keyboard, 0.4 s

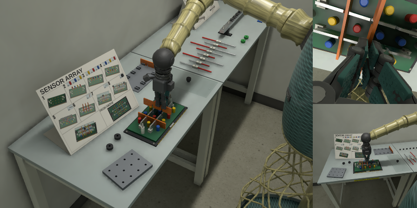R 36 948 1146, 0 100 0, 51 0 86, 4. Camera 1058, 1 64 77, 100 -1 0

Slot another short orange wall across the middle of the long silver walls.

> f19 x4
